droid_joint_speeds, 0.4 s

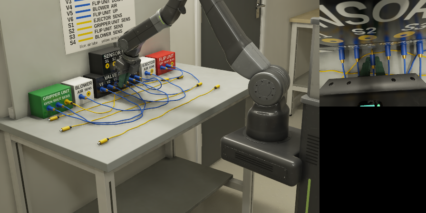R joints -19 46 75 -7 37 15, 696 138 44, 38 6 -92, 15 -99 0, 12. Torso joints 406. Base. Camera -733 1213 589, 70 -63 -35, -68 -73 -4

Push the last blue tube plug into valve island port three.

[0.01, 0.10, -0.20, 0.01, 0.11, -0.02, 1.00, 0.000, 0.000, 0.000, 0.000]
